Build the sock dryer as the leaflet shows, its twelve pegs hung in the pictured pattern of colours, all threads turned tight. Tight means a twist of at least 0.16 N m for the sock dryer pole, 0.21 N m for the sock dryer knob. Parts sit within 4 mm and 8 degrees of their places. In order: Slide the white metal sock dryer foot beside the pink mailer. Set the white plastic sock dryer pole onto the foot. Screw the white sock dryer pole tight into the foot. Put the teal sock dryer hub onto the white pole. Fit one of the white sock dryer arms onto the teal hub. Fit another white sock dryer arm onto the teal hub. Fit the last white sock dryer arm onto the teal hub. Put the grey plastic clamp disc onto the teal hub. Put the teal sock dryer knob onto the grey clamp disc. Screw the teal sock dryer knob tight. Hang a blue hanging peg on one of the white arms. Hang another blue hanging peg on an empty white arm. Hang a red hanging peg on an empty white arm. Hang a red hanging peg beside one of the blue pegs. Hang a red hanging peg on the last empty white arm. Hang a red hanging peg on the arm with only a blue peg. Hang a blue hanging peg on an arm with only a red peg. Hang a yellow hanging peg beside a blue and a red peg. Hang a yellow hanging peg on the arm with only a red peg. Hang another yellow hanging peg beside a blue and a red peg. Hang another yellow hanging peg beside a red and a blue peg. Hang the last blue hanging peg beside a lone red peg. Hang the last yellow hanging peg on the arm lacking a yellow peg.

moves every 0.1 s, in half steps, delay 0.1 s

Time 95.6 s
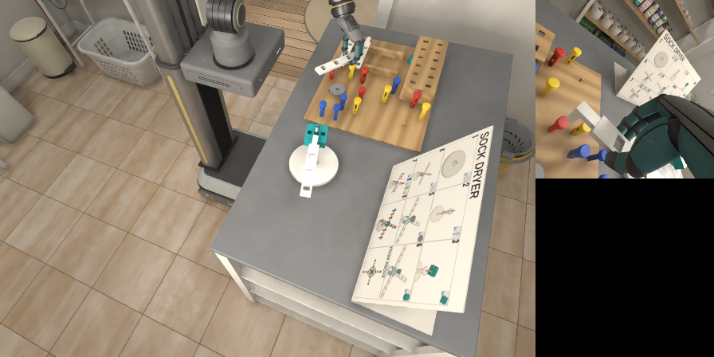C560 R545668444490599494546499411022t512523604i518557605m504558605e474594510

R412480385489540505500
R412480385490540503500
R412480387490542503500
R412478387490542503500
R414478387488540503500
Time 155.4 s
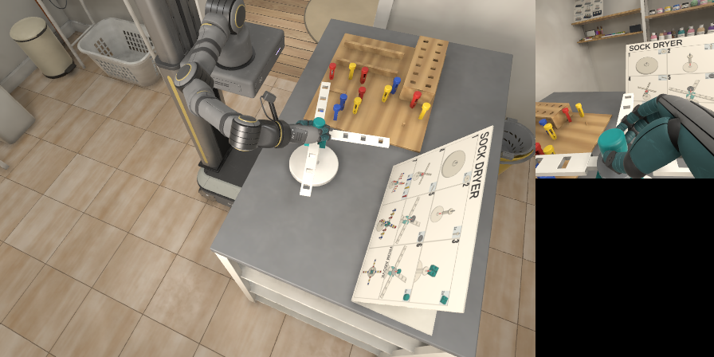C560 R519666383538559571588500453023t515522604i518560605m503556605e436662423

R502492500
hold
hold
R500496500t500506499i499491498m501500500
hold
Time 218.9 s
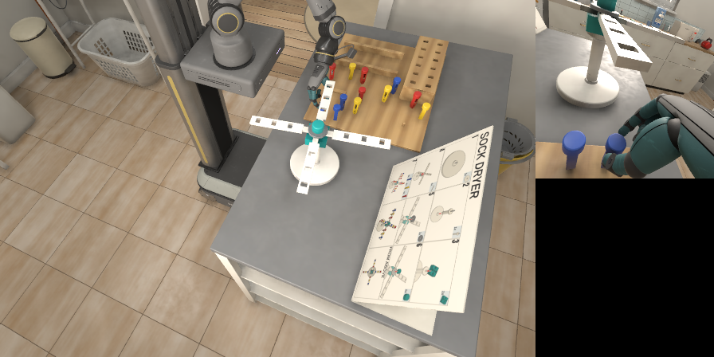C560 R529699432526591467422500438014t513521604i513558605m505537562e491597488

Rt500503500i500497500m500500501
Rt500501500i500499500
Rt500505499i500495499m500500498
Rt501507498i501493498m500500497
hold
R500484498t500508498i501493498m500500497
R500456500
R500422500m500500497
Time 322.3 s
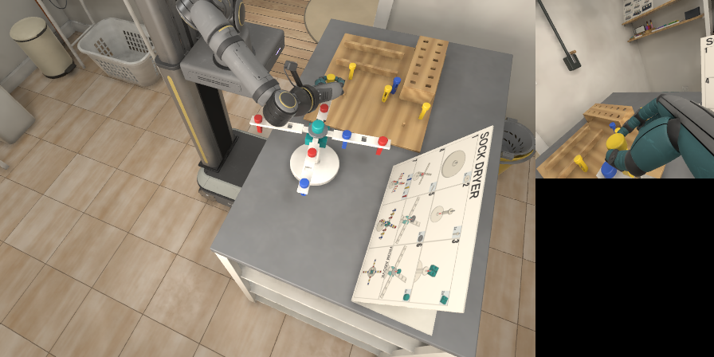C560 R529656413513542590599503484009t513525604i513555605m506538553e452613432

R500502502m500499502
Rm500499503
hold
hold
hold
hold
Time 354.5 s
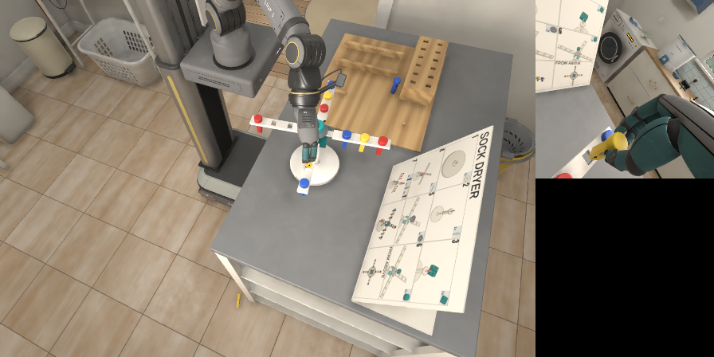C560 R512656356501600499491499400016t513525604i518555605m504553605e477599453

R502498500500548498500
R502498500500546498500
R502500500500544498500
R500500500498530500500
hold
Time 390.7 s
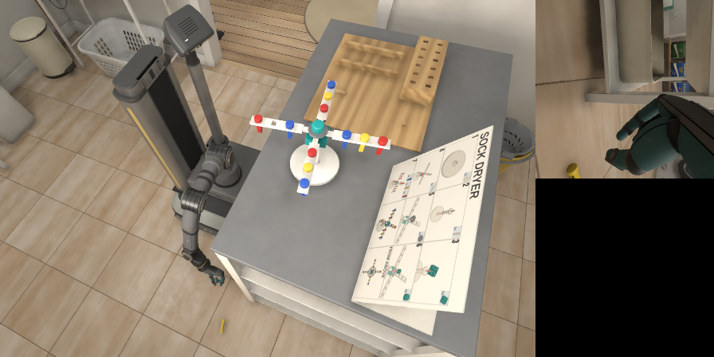C560 R413888333495582443600500491006t513526604i513553606m506536562e409778387

B494485500
B488470500
B483457499
B480449499
B478446499
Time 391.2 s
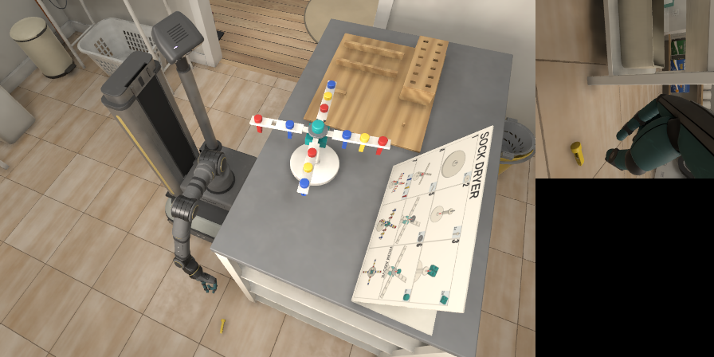C560 R403888323495582443600500491006t513526604i513553606m506536562e401777380

B479447500
B481453500
B485463500
B491477500
hold
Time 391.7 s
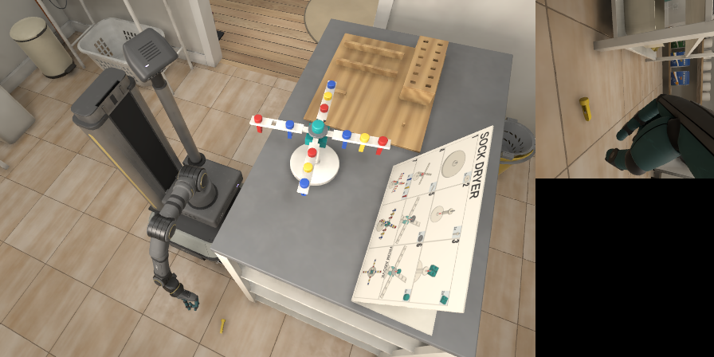C560 R385888305495582443600500491006t513526604i513553606m506536562e381778361

hold
hold
hold
R522516498t500499500i500501500
R544534498500502500500t500493500i500507500
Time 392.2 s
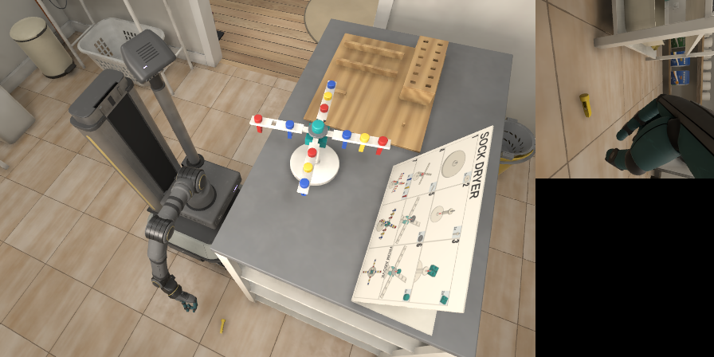C560 R384888304495582443600500491006t513526604i513553606m506536562e380778359

R573556497500504500500t500490500i500510500
R589570496500506500500t500491500
R599578495500506500500
R603580496500506500500
R597580495
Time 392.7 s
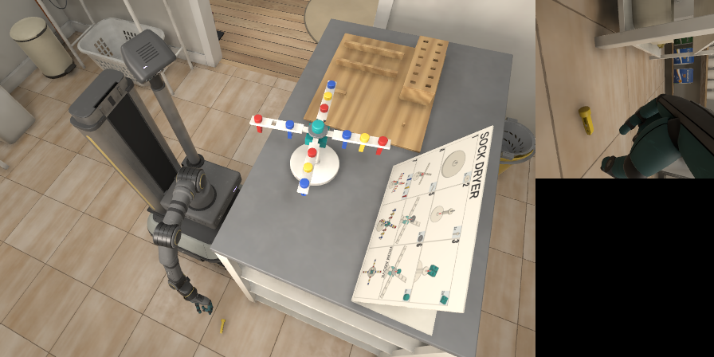C560 R400901304493582443599500488021t512516604i513563606m506536562e384786356

R589578496500504500500
R564572498
R542562500
R520540500498502502500
R508520501
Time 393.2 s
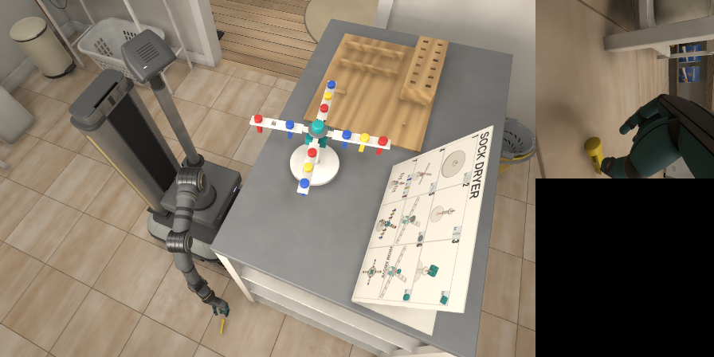C560 R415916303492582444599500486022t512515604i513563606m506536562e392800355

hold
R500500500500500500500
hold
hold
hold
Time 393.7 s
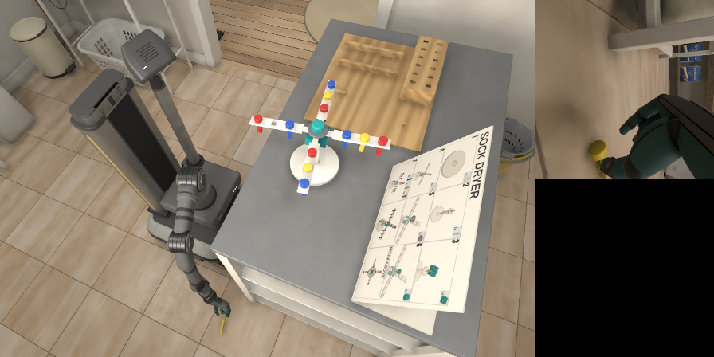C560 R415917303491582443599500485022t512515604i513563606m506536562e392803355

R499512492
R497526486
R496534480
R496534478t500503500i500496500
R498530478t500509500i500494500
R498528480t500505500i500494500
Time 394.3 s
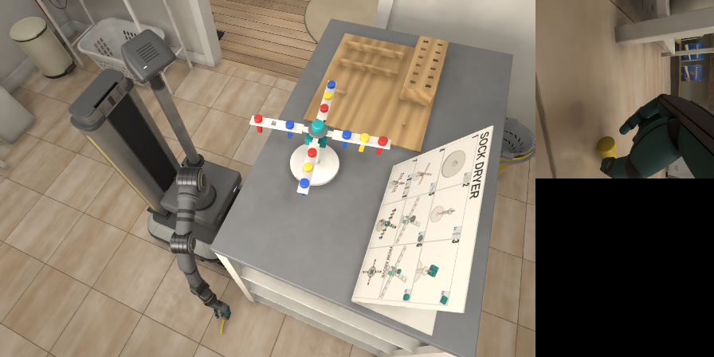C560 R415922300491582443599500485021t512516604i513563606m506536562e393809357

Rt500504500i500494500
R499510494t500504500i500495500
hold
Rt500502500
Rt501503499i501494498
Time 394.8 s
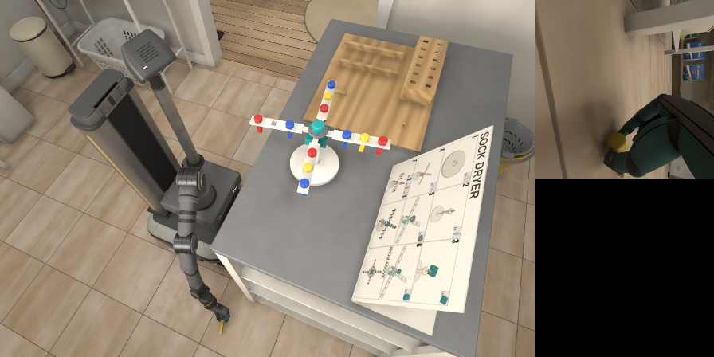C560 R414926298491582443599500485010t512523605i513555606m506536562e393814358

Rt501507498i501489497m500500498
Rt501508498m500500497
Rt501509498
Rm500500497
Rm500500497
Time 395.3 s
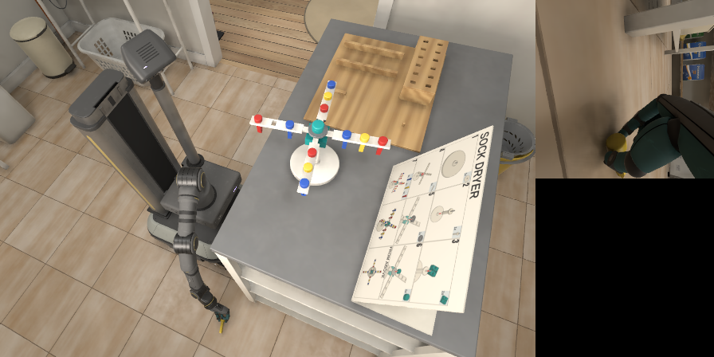C560 R414926298491582443599500485010t513522604i513553605m506536558e393814358

hold
Rm500500497
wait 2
R498482500m500501498
R498466500
R498452502
R498448504e489444487
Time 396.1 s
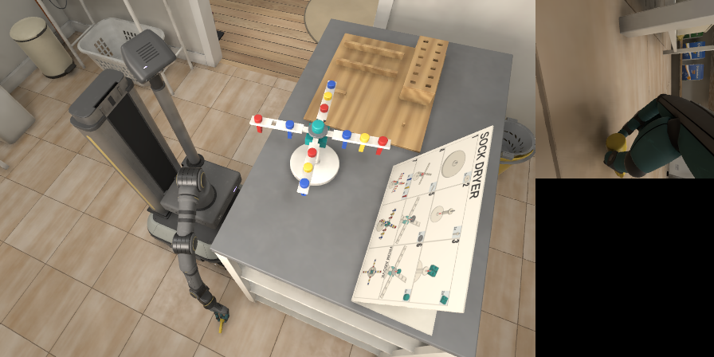C560 R414923298491582443599500485010t513522604i513553605m506537554e393812357

R493440511
R486430517
R479420526
R475414530
R475412534
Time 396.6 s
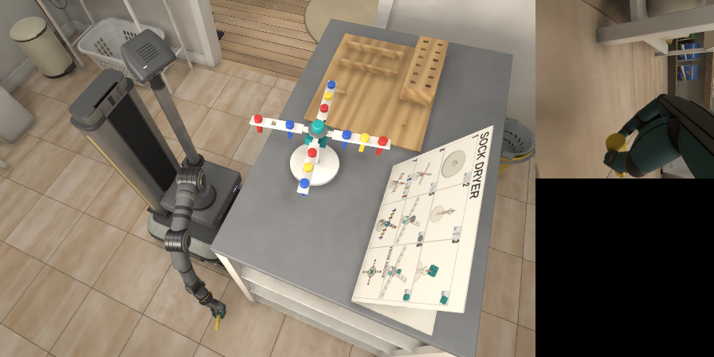C560 R412909301491582443599500485010t513522604i513553605m506537553e391797355

R475412534
R477420532
R479432528
R486454519
hold
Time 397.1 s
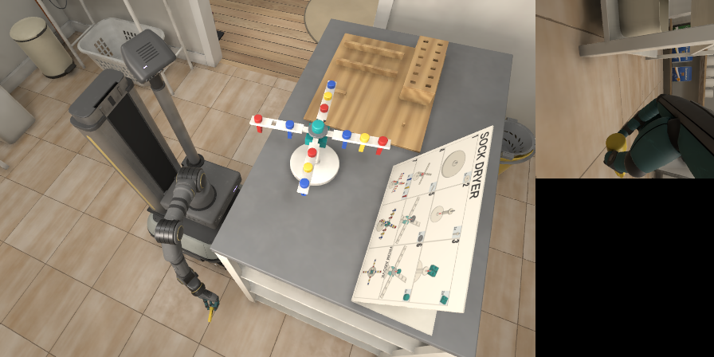C560 R407893307491582443599500485010t513522604i513553605m506537553e389779357

R498492502
hold
hold
R507468513514500497500
R513434527526500496500
R519402538539498496500
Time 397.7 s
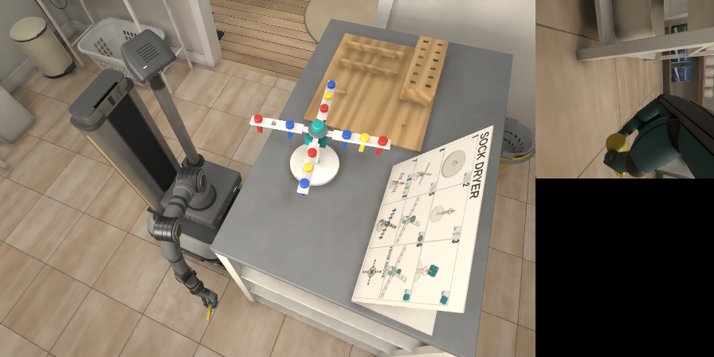C560 R407889309492584446599500485010t513522604i513553605m506537553e388775358

R520392544545498494500
R520386546549500495500
R520386546549500495500
R522386546551500495500
R522388546551500495500
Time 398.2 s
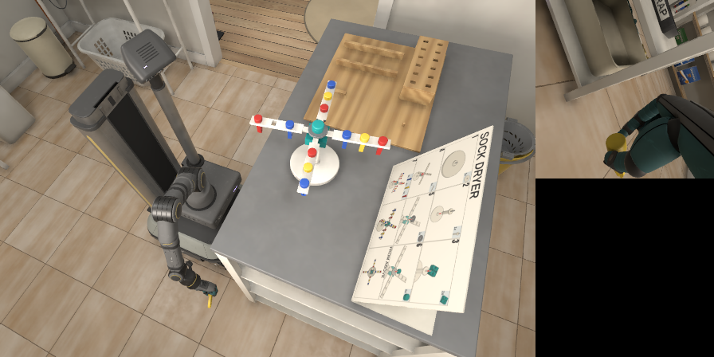C560 R411867319496596474599500486010t513522604i513553605m506537553e393754368

R522388548551500495500
R522388548551500495500
R520388548551500495500
R520388548551500495500
R520388546551500495500
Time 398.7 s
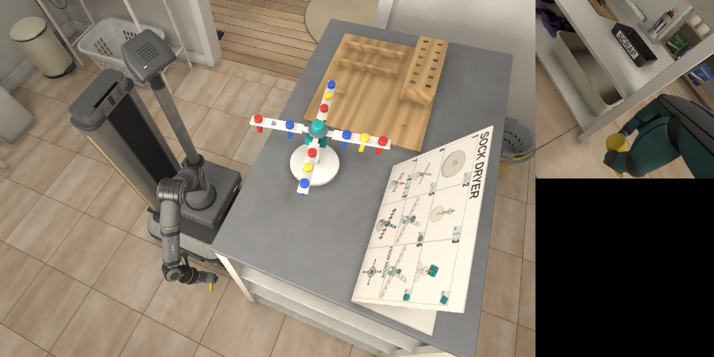C560 R416844330500600508599501486010t513522604i513553605m506537553e400742379

R522388548551500493500e499478534
R522388546549500493500
R522390548549500493500
R522390546549500495500
R522390546551500495500
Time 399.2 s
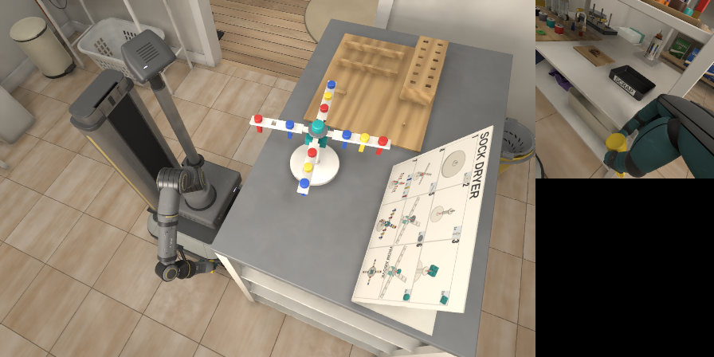C560 R420821340505591540599501486010t513522604i513553605m506537553e401737387

R522390548551500493500
R522392548551500493500
R522396546547500492500
R520406542543498494500
R513434529531498495500
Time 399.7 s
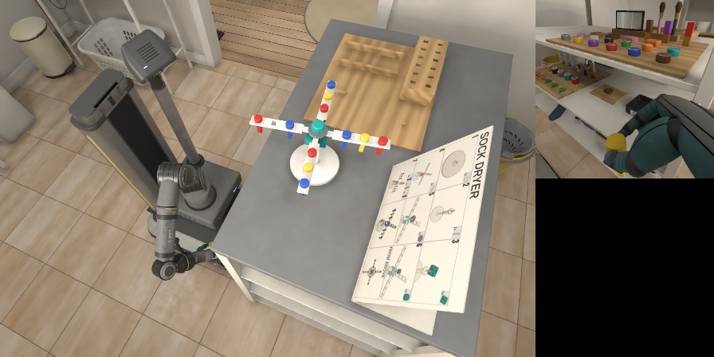C560 R424798351508573568599501486010t513522604i513553605m506537553e401735391

R509464515
R504486504508500499500
R502496500
hold
hold
R500498500t500509498m500501499
